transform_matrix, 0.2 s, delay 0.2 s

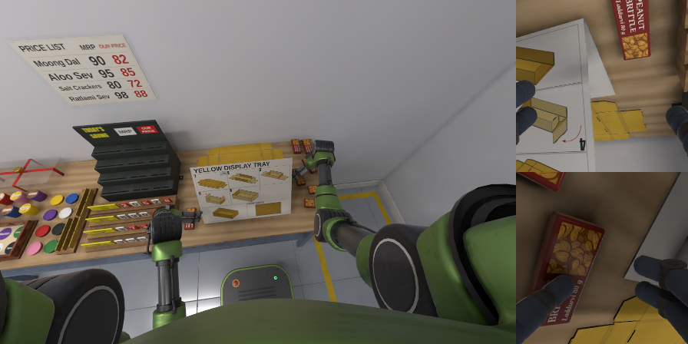R 576 -280 49, -12 50 -86, -51 71 49, 48, tips 0 -31 145, 12 33 146, -12 34 146. L 401 252 164, 44 -21 -88, 39 92 -2, 104, tips 0 61 145, 12 -60 147, -12 -60 147. Base. Camera 100 -8 904, 52 -6 -85, -12 -99 0
right matrix: -0.853 -0.508 -0.121 0.576 -0.494 0.709 0.503 -0.280 -0.169 0.489 -0.856 0.049; gripper: 0.048; thumb: 0.000 -0.031 0.145; index: 0.012 0.033 0.146; middle: -0.012 0.034 0.146
left matrix: -0.812 0.386 0.438 0.401 0.328 0.922 -0.205 0.252 -0.483 -0.023 -0.875 0.164; gripper: 0.104; thumb: 0.000 0.061 0.145; index: 0.012 -0.060 0.147; middle: -0.012 -0.060 0.147
base: 0.000 0.000 0.000

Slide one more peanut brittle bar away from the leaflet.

right matrix: -0.853 -0.507 -0.122 0.578 -0.494 0.711 0.501 -0.289 -0.167 0.488 -0.857 0.080; gripper: 0.053; thumb: 0.000 -0.036 0.145; index: 0.012 0.034 0.146
left matrix: -0.812 0.386 0.438 0.401 0.327 0.922 -0.206 0.251 -0.483 -0.024 -0.875 0.164; thumb: 0.000 0.061 0.146; index: 0.012 -0.060 0.146; middle: -0.012 -0.060 0.146
